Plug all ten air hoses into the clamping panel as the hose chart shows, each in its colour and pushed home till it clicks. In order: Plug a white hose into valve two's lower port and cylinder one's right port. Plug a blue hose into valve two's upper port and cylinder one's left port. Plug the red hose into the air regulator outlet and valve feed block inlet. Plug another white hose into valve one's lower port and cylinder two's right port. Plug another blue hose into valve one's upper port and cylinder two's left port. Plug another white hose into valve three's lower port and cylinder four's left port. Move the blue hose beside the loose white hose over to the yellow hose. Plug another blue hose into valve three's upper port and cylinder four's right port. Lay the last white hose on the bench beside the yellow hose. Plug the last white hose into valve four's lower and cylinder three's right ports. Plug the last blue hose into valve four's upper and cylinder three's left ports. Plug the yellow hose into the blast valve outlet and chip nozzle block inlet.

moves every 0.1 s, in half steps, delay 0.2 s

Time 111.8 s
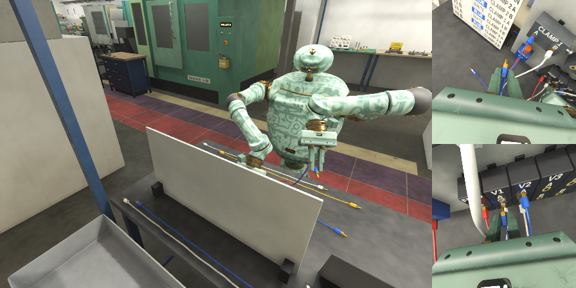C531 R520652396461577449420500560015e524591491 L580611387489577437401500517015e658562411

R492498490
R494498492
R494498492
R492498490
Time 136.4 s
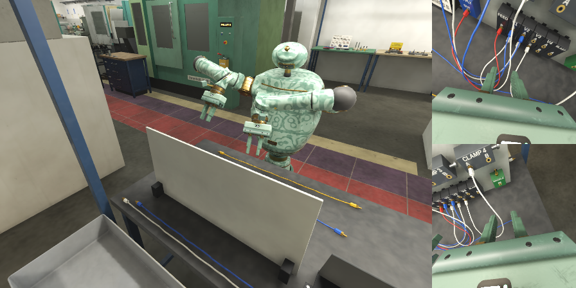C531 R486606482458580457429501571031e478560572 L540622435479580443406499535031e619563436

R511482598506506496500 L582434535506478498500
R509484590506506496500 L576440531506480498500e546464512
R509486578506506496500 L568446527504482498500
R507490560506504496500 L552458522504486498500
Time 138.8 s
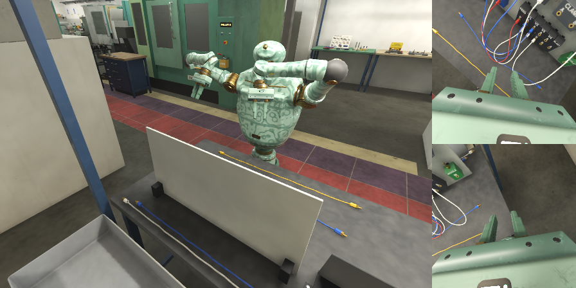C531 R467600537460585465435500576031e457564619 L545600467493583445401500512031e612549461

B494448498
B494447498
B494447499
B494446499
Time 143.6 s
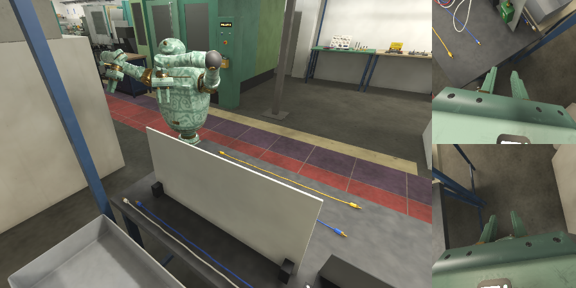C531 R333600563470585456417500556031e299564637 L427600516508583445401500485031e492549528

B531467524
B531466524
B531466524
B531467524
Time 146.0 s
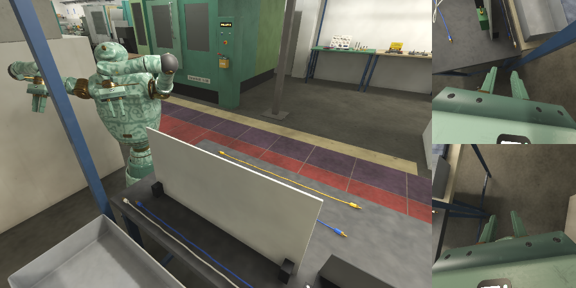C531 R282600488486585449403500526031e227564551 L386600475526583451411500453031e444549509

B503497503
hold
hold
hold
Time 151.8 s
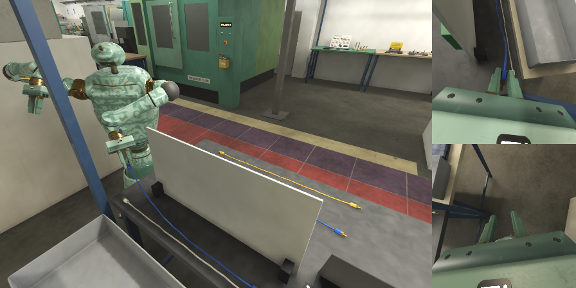C531 R280600485487585448403500525031e225564547 L402636434533577446415499447015e447571497

L463414564506510504500e502452524
L461414564508508504500e498456522
L459414564508506504500
L459416564508506504500
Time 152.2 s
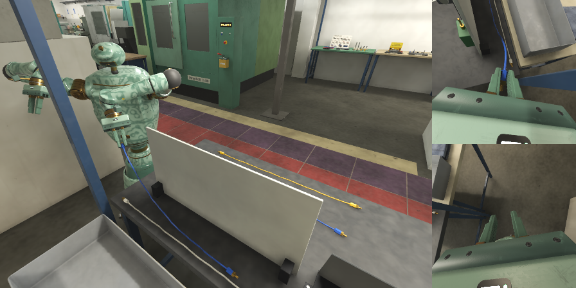C531 R280600485487585448403500525031e225564547 L395617448527580447411499455015e448561502

L459416566508506502500
L459416566508504502500
L461424560508504504500
L466432552506504504500
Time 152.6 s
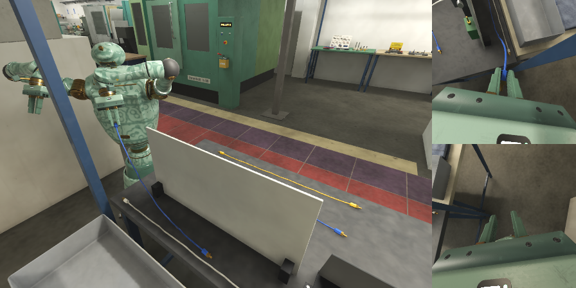C531 R280600485487585448403500525031e225564546 L386599462523584450409500459015e444549508

L474446542504502502500
L480462530504502502500
L488480516
L498492506
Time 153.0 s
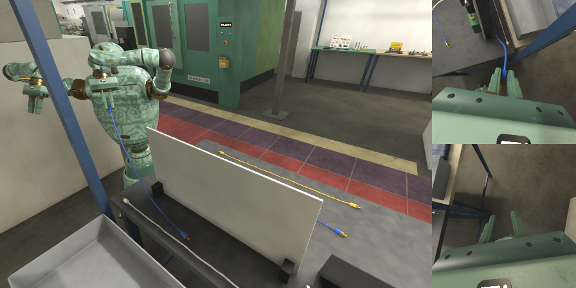C531 R280600485487585448403500525031e225564546 L379586472520586453408500461015e440542512

hold
hold
hold
hold
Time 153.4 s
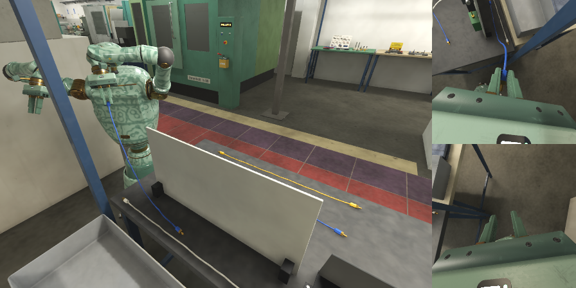C531 R280600485487585448403500525031e225564546 L379585474519587454408500461015e440542512

hold
B499501500
B497503500
B495506499
B493508499
B491511499
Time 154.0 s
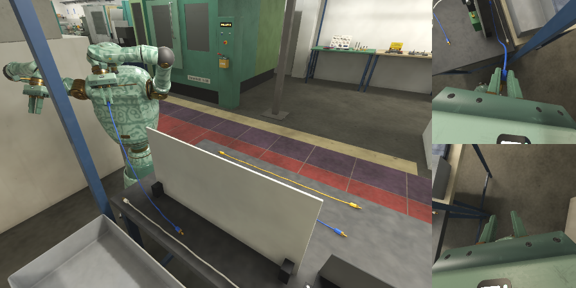C531 R281600486487585448403500525031e226564548 L379585474519587454408500461015e441542513

B489513498
B487515498
B484518498
B482520497
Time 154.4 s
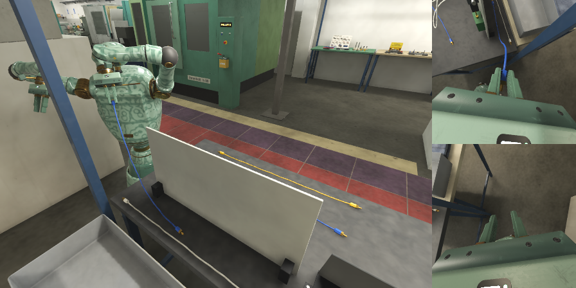C531 R286600490487585448403500525031e231564553 L384585478519587454408500462015e447542517

B481522497
B479524497
B477526497
B476528497
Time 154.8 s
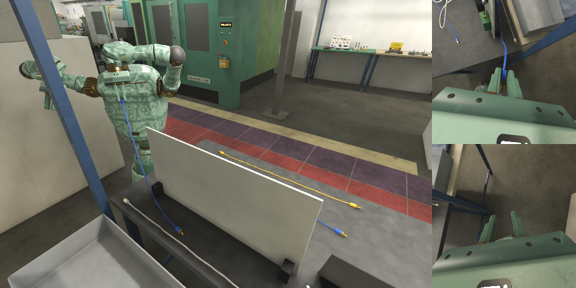C531 R295600499486585449403500526031e241564562 L393585486519587453407500463015e456542525

B474530496
B472531496
B471533496
B470535495
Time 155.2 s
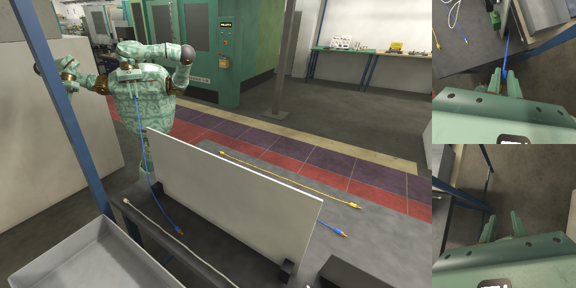C531 R307600510486585449404500527031e254564574 L405585496518587453407500464015e469542534

B469536495
B468537495
B466539495
B465540495
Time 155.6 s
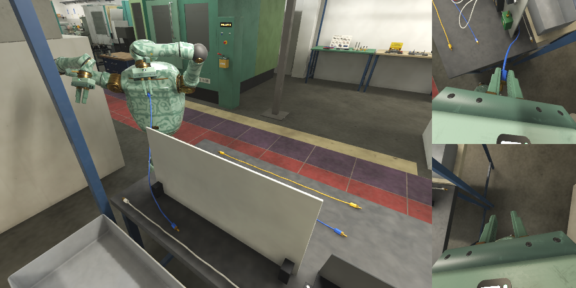C531 R322600523485585449404500528031e270564588 L419585508517587453406500465015e484542546

B464541495
B464542495
B463543495
B463543495
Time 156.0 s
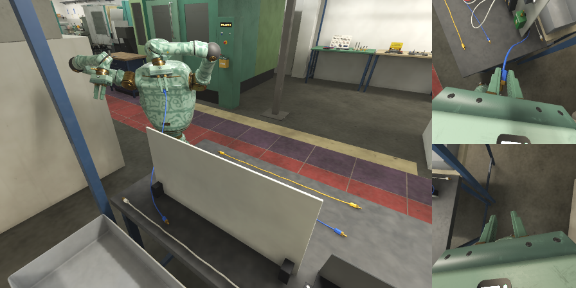C531 R339600538484585449405500530031e289564605 L437585522517587453406500466015e502542558

B462543494
B462543494
B462544495
B462544495
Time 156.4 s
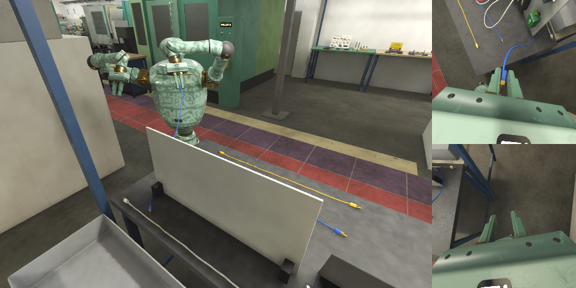C531 R358600554483585449405500532031e309564621 L455585536516587453405500468015e521542572

B462544494
B462543494
B463543495
B463543495
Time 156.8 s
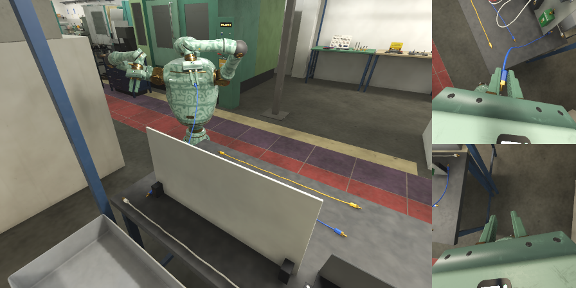C531 R377600570483585450406500533031e330564638 L474585550515587452405500470015e541542585

B463542494
B464541495
B465540495
B466539495
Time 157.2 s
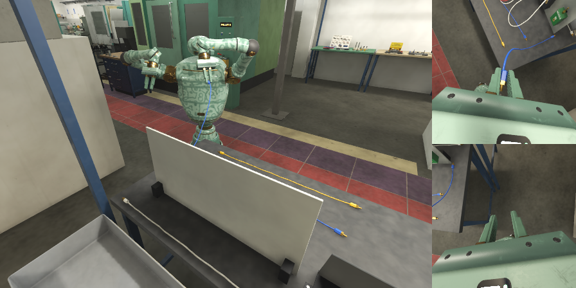C531 R397600585482585450406500535031e350564654 L493585563514587452404500471015e560542597

B467538495
B468537495
B469536495
B471534496
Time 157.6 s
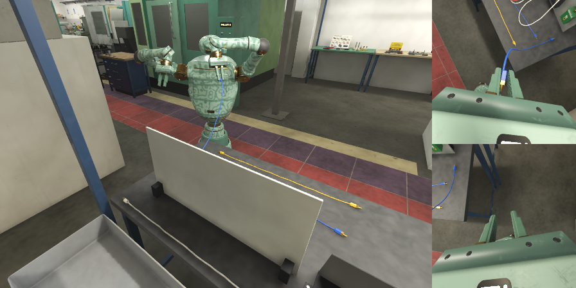C531 R414600599481585450407500536031e368564668 L510585575514587452404500473015e578542608

B472532496
B473531496
B475529496
B477527497
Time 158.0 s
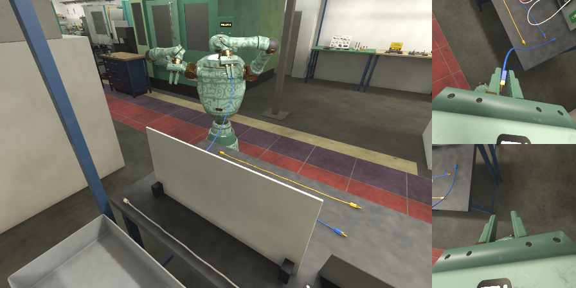C531 R429600610480585451407500537031e384564679 L525585585513587452403500474015e593542617

B478525497
B480523497
B482521497
B484518498
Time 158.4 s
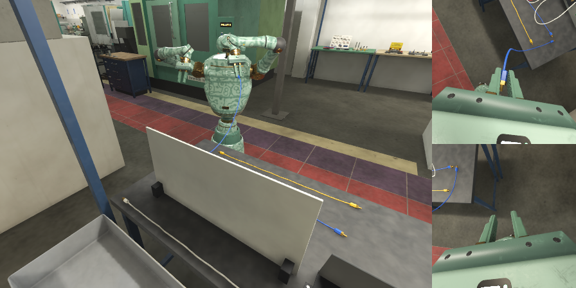C531 R442600619480585451408500538031e396564688 L537585593512587451403500475015e605542624

B486516498
B488514498
B490512499
B492509499
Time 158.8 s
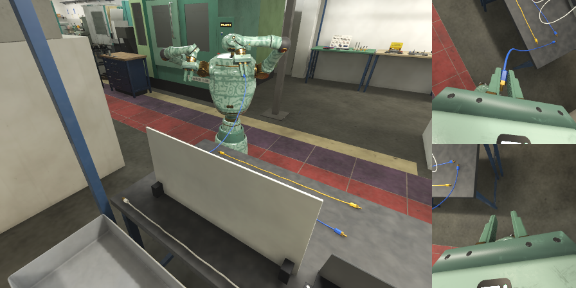C531 R450600625479585451408500539031e405564694 L545585599512587451403500476015e612542628

B494506499
B496504499
hold
B500502500
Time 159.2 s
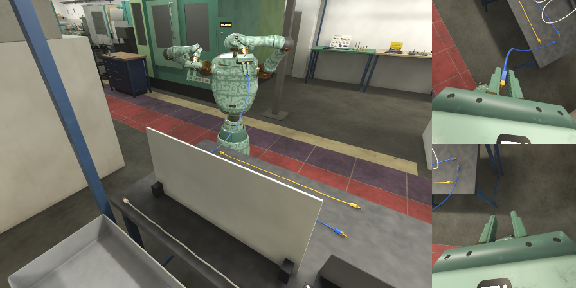C531 R454600627479585451408500539031e408564697 L549585601512587451403500476015e616542630

B502503499
B504505498
B506507497
B508509496
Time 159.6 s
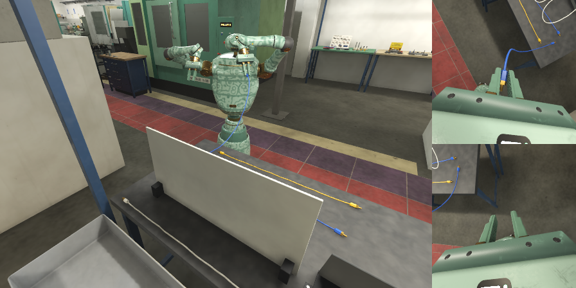C531 R455600627479585451408500539031e409564696 L550585601512587451403500476015e617542629

B509511495
B511514494
B513516493
B515518492
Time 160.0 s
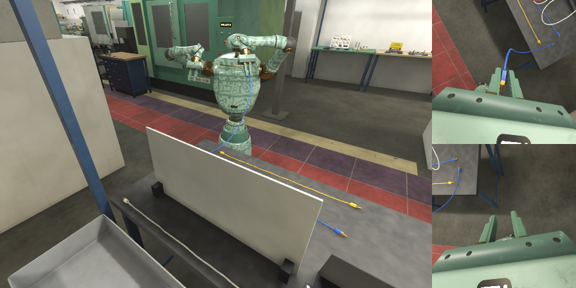C531 R457600624479585451409500541031e413564693 L552585596511587451403500477015e619542623

B516520491
B518522490
B519523489
B520525489
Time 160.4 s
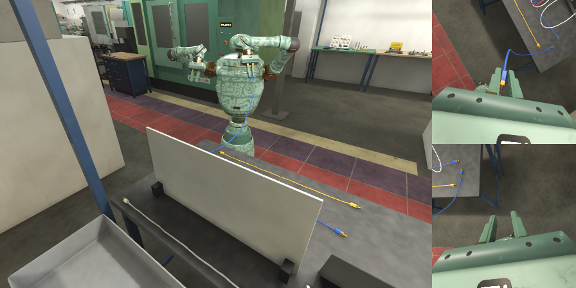C531 R461600619478585452410500543031e418564690 L555585589510587451402500480015e623542615

B522527488
B524529487
B525530487
B526531486
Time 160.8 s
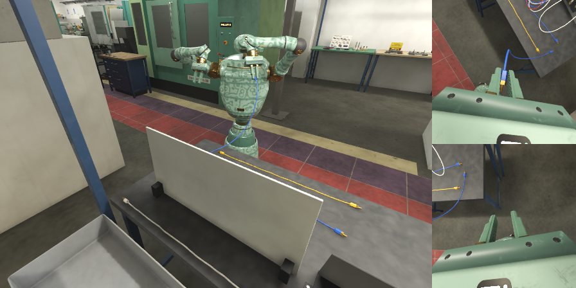C531 R467600610476585453411500546031e428564681 L560585576508586450401500483015e630542597

B527532485
B527533485
B528535485
B529536484
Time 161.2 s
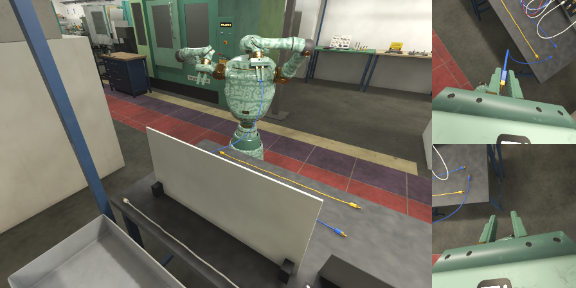C531 R474600599474585454413500550031e438564672 L566585561506587450401500488015e636542580

B530536484
B530536484
B531537483
B531538483
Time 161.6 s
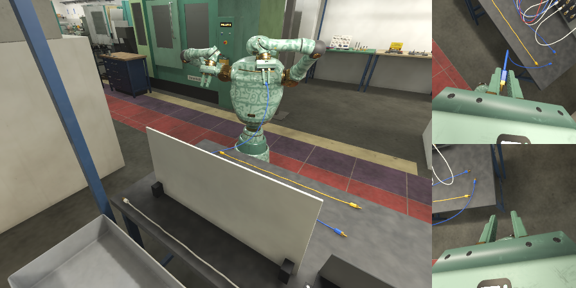C531 R482600587471585455416500554031e449564661 L571585544504587450400500492015e642542559

B531538483
B531538483
B531537483
B531537483
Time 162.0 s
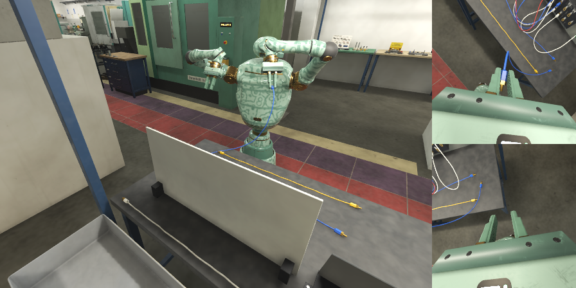C531 R489600573469585457419500558031e460564649 L576585527501587450400500498015e648542537

B531537484
B530537484
B530536484
B529535484
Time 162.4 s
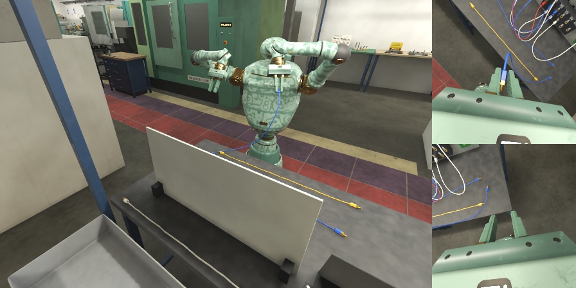C531 R495600560467585458422500562031e470564637 L579585509498587450400500503015e652542516

B529535484
B528534485
B527533486
B526531486
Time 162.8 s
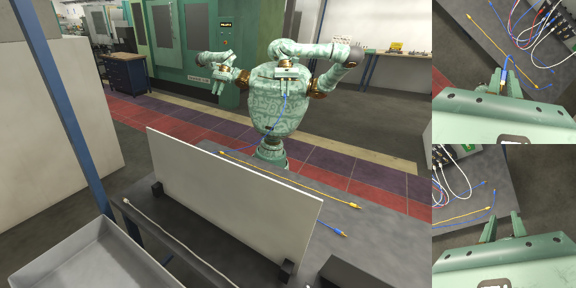C531 R500600547465585460425500566031e479564625 L582585491496587450400500508015e654542495

B524529486
B523529487
B522527488
B521525489
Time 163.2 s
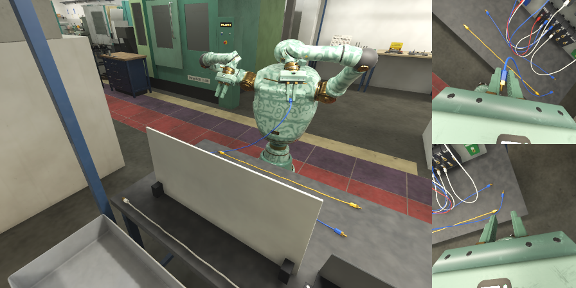C531 R504600535463585461428500569031e486564614 L583585476494587450401500512015e656542478

B519524490
B518522490
B516520491
B514518492
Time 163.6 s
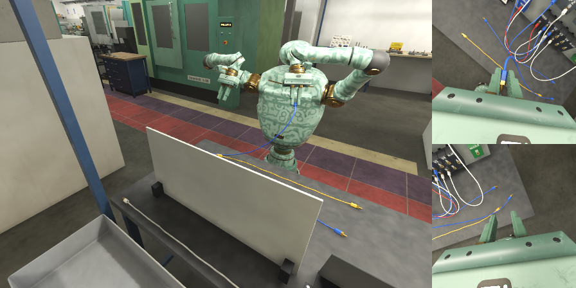C531 R506600526462585463430500571031e491564608 L584585465492587451401500515015e657542467

B513516493
B512514494
B510511495
B507509496
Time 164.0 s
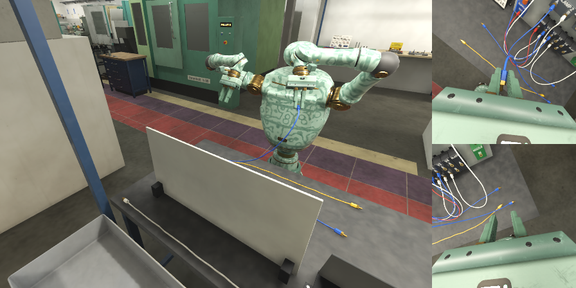C531 R509600519461585464432500573031e495564600 L585585456491587451402500518015e657542454

B505507497
B504505497
B503503498
hold
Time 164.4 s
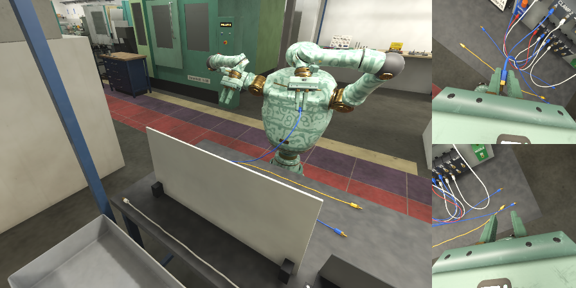C531 R510600516461585464433500574031e497564597 L585585452490587451402500519015e657542450

hold
hold
hold
hold
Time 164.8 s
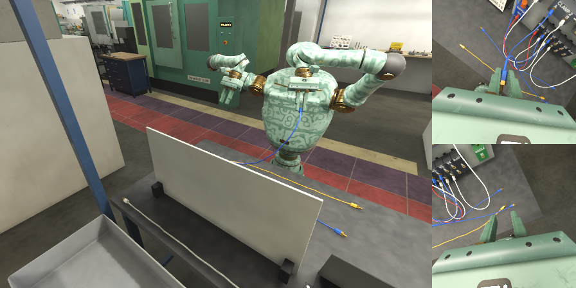C531 R509600515461585464433500574031e497564597 L585585451490587451402500519015e657542449

hold
hold
hold
L504520494500510500500
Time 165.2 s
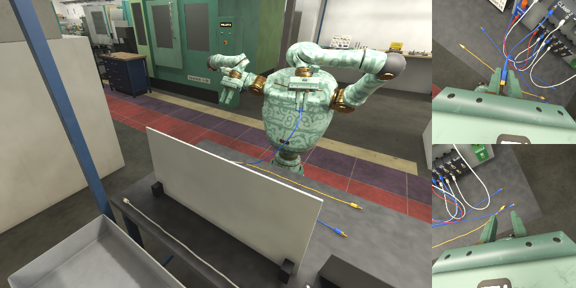C531 R509600515461585464433500574031e497564597 L585585451490587451402500519015e657542449

L508544484502520500500
L514566476502528500500
L516578472502532500500
L516584472502536498500
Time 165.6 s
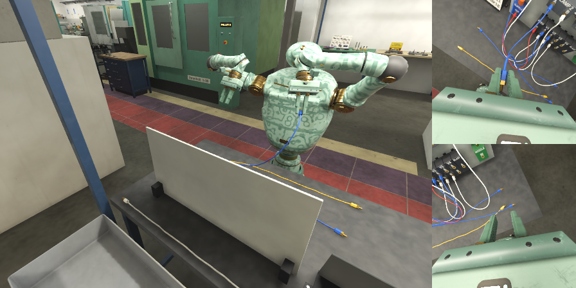C531 R509600515461585464433500574031e497564597 L586591449486587453404500529015e662548444

L516586472502538498500
L516586472502536500500
L516586472502536500500
L516586472502538498500
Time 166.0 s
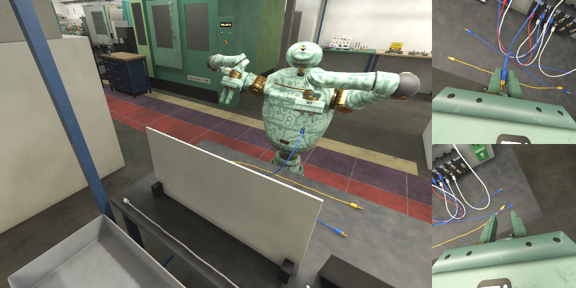C531 R509600515461585464433500574031e497564597 L589610442474588459416500554015e672563436

L518588472502538498500
L518592470502536498500
L518596472502536500500
L518598472500536500500
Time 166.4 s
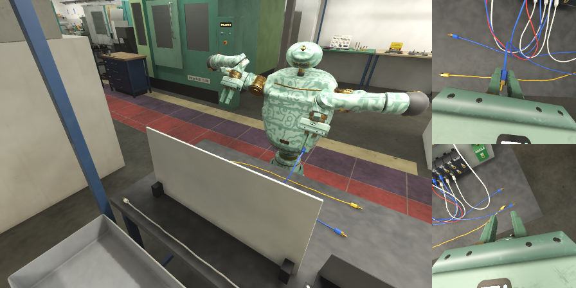C531 R509600515461585464433500574031e497564597 L592630435465589469434500575015e683577432

L518598474500532500500
L518598478500528500500
L518598482500526500500
L518592486500522500500
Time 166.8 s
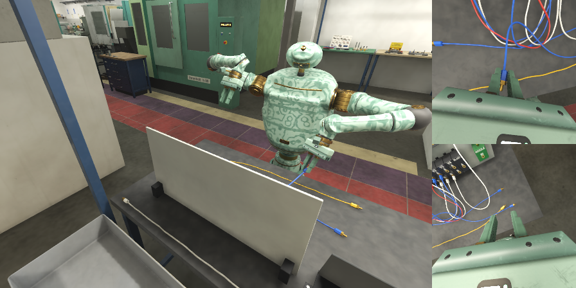C531 R509600515461585464433500574031e497564597 L596651429459589480455500589015e690590433

L516580488500516500500
L512560492500512500500
L508542496500508500500
L504520498500504500500
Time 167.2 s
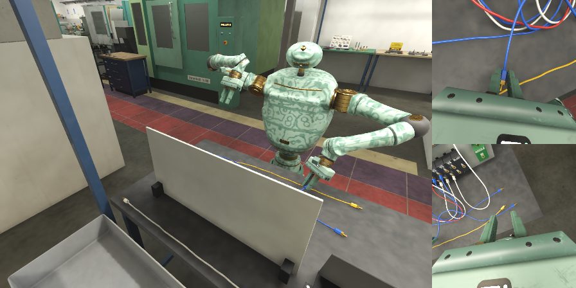C531 R509600515461585464433500574031e497564597 L599671426457589486470500595015e692597433

hold
hold
L500500500500500498535
hold
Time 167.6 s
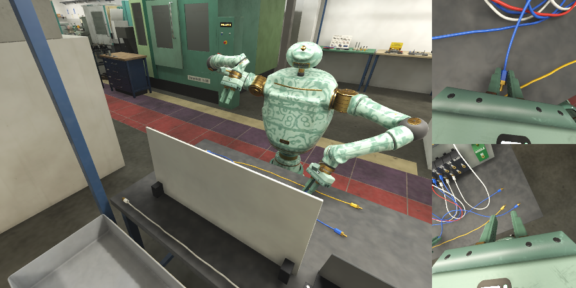C531 R509600515461585464433500574031e497564597 L600675425456589488473500596015e692598433

hold
hold
L502496500
L500480500500496500500
